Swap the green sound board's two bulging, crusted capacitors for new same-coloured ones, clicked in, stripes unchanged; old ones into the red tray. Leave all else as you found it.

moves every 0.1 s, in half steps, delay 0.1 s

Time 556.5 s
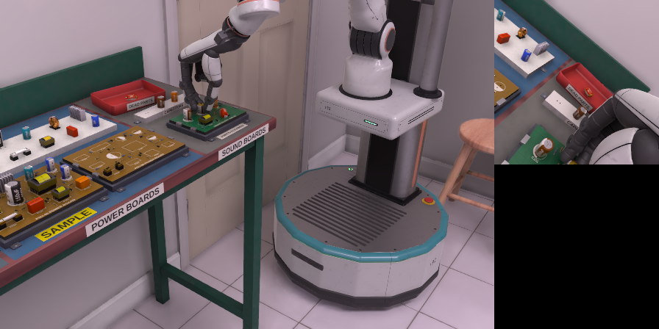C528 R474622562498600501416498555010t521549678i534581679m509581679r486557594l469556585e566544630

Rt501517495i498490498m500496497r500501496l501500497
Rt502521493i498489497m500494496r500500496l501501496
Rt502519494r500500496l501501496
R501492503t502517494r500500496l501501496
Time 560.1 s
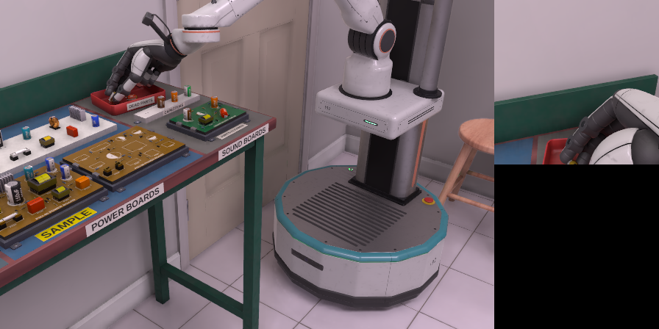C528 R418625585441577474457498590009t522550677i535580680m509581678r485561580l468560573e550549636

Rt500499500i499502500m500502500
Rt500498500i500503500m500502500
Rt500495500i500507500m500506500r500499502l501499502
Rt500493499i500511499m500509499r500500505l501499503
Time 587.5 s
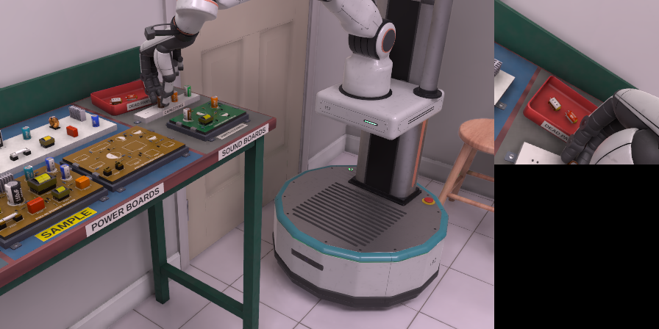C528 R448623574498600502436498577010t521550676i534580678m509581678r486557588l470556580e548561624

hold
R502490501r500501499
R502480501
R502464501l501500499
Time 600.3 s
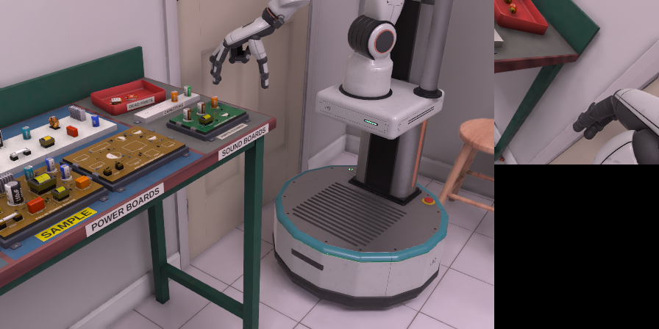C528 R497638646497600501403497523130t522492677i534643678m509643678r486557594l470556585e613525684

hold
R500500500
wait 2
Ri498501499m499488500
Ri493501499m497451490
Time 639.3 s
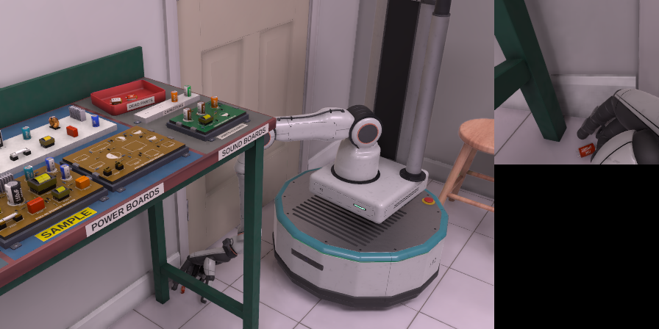C528 R452833633465571439416505554074t522501678i521632679m509562604r486557593l470556584e511686658

R511498506499494502500t500502500i500498500m500500501r500500501l501500501
R512498504499494502500i500502500m500500501r500500501
R510500503500494500500t500505500i500498500m500500499r500500499l501500500
R507498504500496500500t500500499i500500499m500500501r500500501l500500501
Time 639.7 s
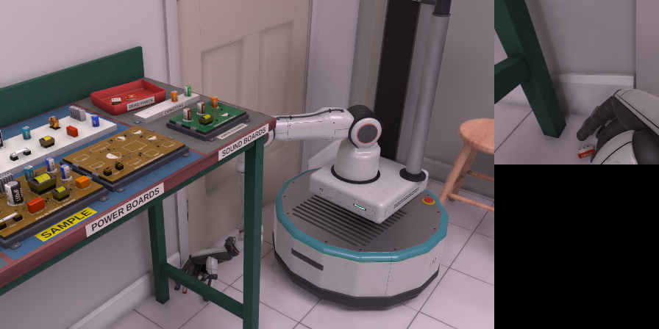C528 R455833634468571437413504550072t521503677i521631679m509562605r486557594l470556585e510687661

R504498505500496500500t500501499i500498499m500500501r500500501l500499500
Rt500502500i500499500m500500501r500500501l500500501
Rt500501500i500499500
hold
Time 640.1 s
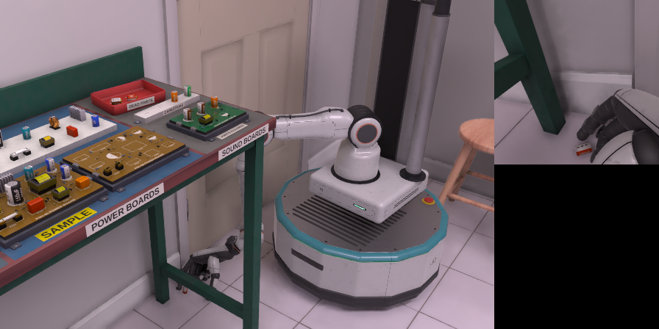C528 R456833634469571436412504548067t522506677i521628678m509562605r486557594l470555585e510687662

Rt500499500
Rt500501500i500498500
R502498501500498500500t500504500i500496500r500500499l500500499
R503498504499496502500t500502500i500498500r499500500l501500500
R504498505499494502500t500504500i500497500r499500500
R508498506500492500500t500510500i500490500m500500497r500501497l500500497
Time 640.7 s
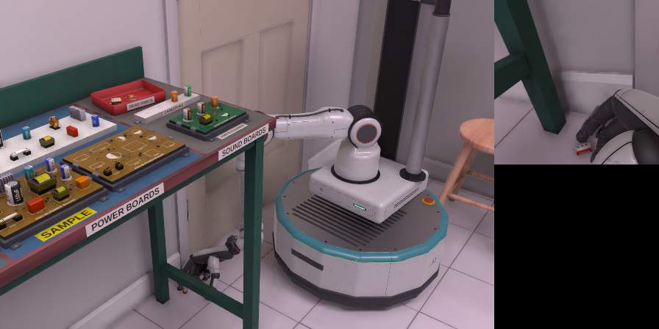C528 R456833635470571436411504546063t522509677i522625678m509562605r486557593l470556584e510687663

R508498506502490501500t500501500i500499500m500500501r501500500l500499500
R508498506502490501500t500507500i500493500m500500499r500500499l500500499
R508500506500490500500t499500500i499500500m500500502r500500502l501500502
R508500506499490502500t500502500i500498500
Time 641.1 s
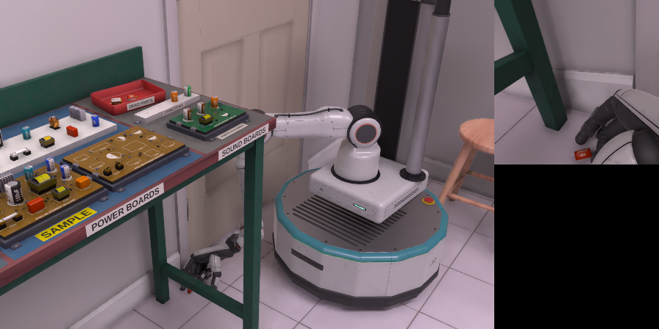C528 R458833636474571435408503540056t522514677i522620678m509562605r486557593l470555584e510687667

R508498506499490502500t500501500i500498500m500500501r500500501
R508498506500492500500t501506500i501493500m500500498r500500498l500500498
R506498506500492500500t500501500i500499500m500499500r500499500l500501500
R507498504500490500500t500507500i500493500m500500498r500500499l500500499
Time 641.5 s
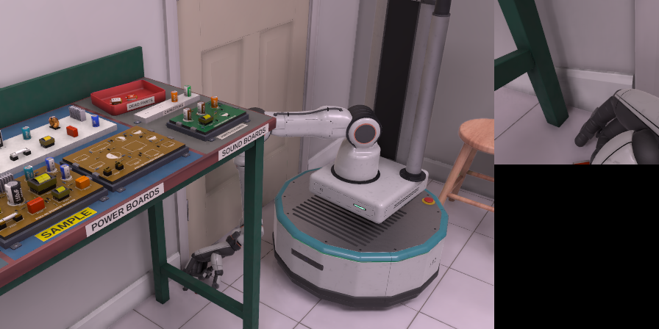C528 R460833637478571433406503534050t522517677i521615678m509562605r486557593l470555584e509687672

R507498504499490502500t500501500i500499500m500500501r500500501l500500501
R507498504499490502500t500503500i500496500
R509500505500490500500t500510499i501489499m500500498r500501497l501500498
R508498506500492500500t500504500i500496500m500500501r500500501l501500500
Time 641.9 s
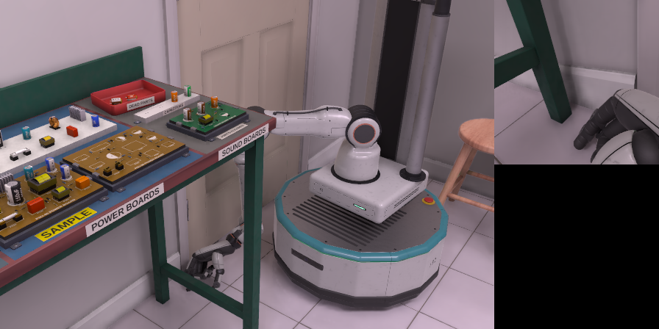C528 R462834638482571431404502527044t522521677i522611678m509562605r486557593l469555584e509688676

R507498504500492500500t500504500i500496500m500500501r500500501
R507498504499490502500t500508499i500493499m500500496r500500497l500501497
R506498506499490502500t499500500i500499500m500500501r500500501l500500501
R507500504500490500500t500504500i500495500m499500500r499500500l500500501
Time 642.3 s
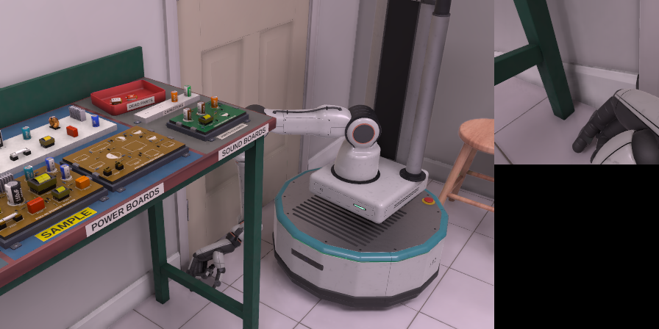C528 R464834639487571430402502520032t522529676i522603678m509562604r486557592l470556583e509688679

R505498503502490501500t500499501i499502501m500500503r500500503
R505498503501492503500t501504500i500496500r499500500
R504498502499494502500t500501500i499499500r500500501
R502500501500494500500t500505499i500494499r500500499
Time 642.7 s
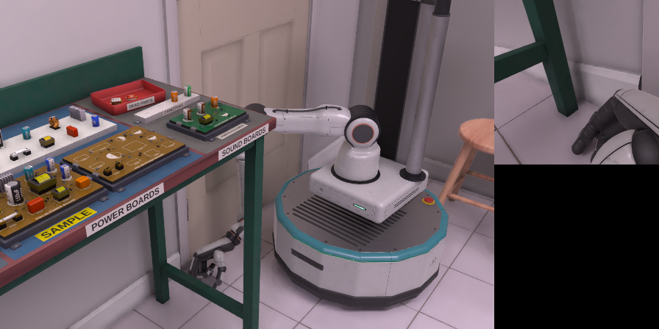C528 R465834639491571430401501513029t522531677i522601678m509561605r486557593l470556584e509688682

Rt499500500i499500500r500500501
Ri500501500
hold
Rt500499500
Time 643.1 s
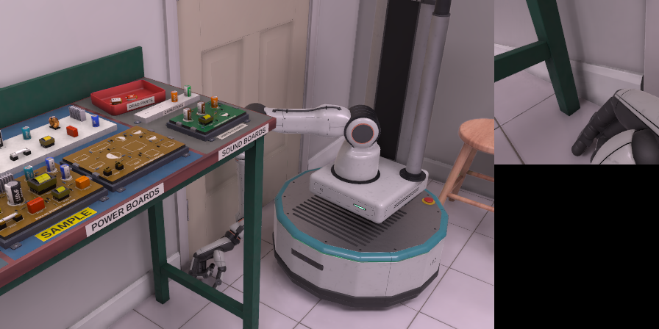C528 R466834640493571430401501511027t521533676i522600678m509562605r486557594l470556584e509689683

hold
R497498501500498500500
R494498503502496501500
R491498504503494504500
R489498503504494505500
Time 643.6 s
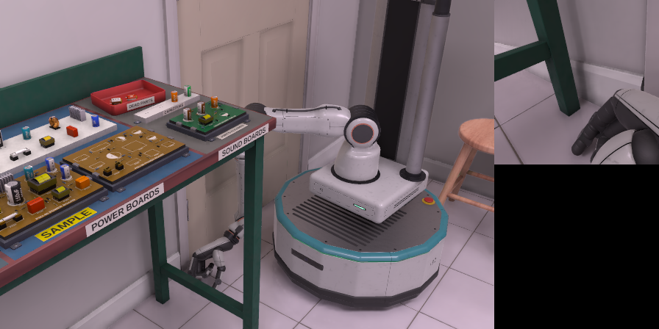C528 R465834640494571430400500509027t521532676i522600678m509562605r486557594l470556584e509689684

R489498503503494504500
R491498504503494504500
hold
R497500501
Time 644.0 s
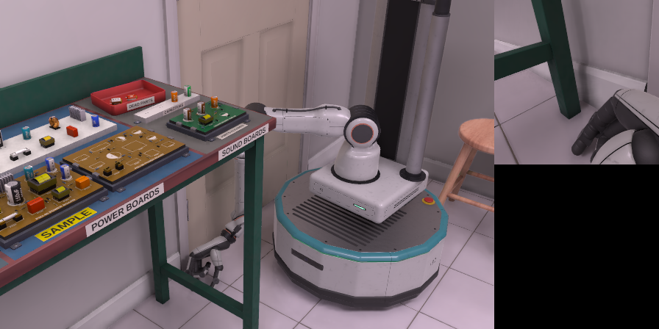C528 R463834641495573432400497504027t521532676i522600678m509562605r486557594l470556584e510689685

hold
R500498500
Rt500501500
hold
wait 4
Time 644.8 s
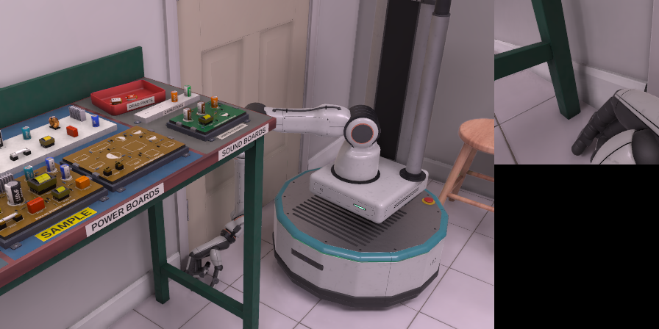C528 R463834641495573432400497504027t522533676i522600678m509562605r486557594l470556584e510689685

hold
R500500500
hold
R500498500
Rt499500500
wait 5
Rt500501500i500498500r500500499
R500498500501500498500t500504499i500495499m500500497r500501496l501500497
Rm500499495r500500496l501500496
R498498499499500497500t500504499i500496499r500500496
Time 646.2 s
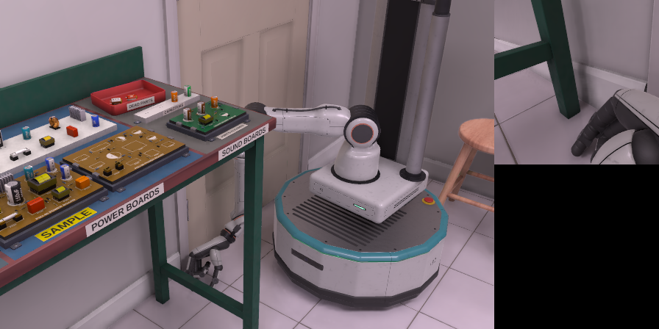C528 R463834641496573432400498504022t522536676i522596677m509561602r486557591l470556582e510688685

R498498499499500497500t500502500i500499500m500500495r500500496l500501496
R498498499500500496500t499498501i499501501m500501505r500500504l500500504
Rt499501501i499499501
R500498500501500498500t500502501i500497501
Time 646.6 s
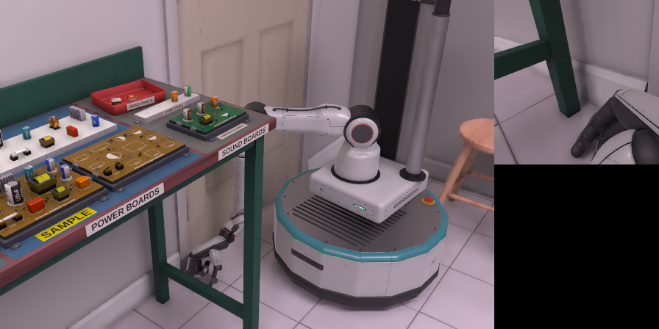C528 R463834641498573432400501505021t521536676i522596678m509561602r486557591l470556582e510688685

R500498500499500497500t500504500i500495500
R500500500500500496500t500504500i500494500
Rt500504500
R500498500500500500500t500504500
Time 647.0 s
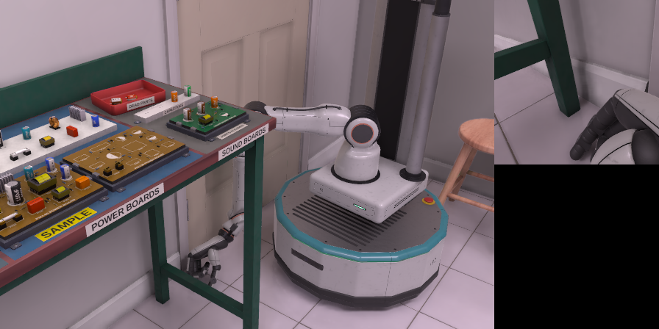C528 R462834641499573432400503505015t521540676i522591679m509562605r486557594l470556585e510687685

Rt500501500i500496499
Rt500504499i501494498m500500496r500501497l501500497
Rm500499495r500500496l501500496
Rr500500496
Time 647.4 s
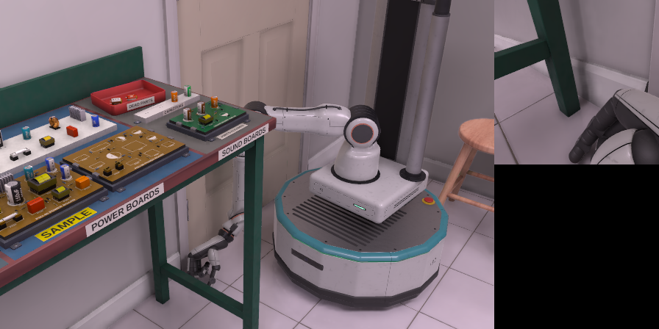C528 R463834641499573432400503505008t522544676i522586677m509562603r486557592l470556583e510687685

Rm500500495r500500496l500501496
Ri499501500m500500495r500500496
Rt500497501i499505502m499500504r500500503l500499503
R500498500501500498500t500498501m499500503r500500503l500500504
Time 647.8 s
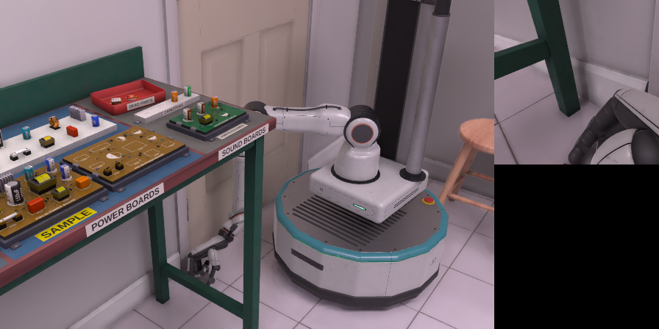C528 R463834641499573432400503505006t522545676i522585677m509561598r486557588l470556579e510687685

Rm500500503r500500503
R500500500499500497500m500500503r500500503l500500502
R500500500499500497500m500500503
R500502500500500496500m500500503
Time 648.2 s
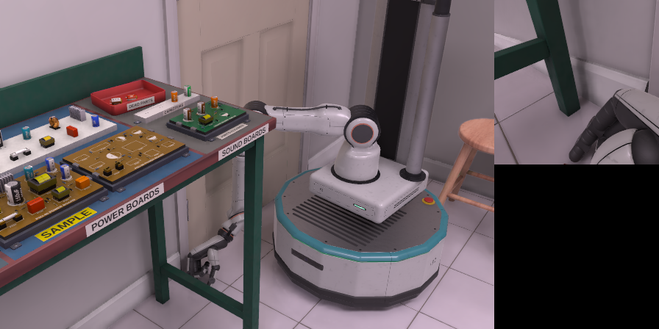C528 R462834641500573431400505505010t521544677i522589678m509561603r486557592l469556583e510687685

R500502500501500494500i499501499m500501502l501500501
R500502500501500494500
R502504501500500496500
R502504501500500496500
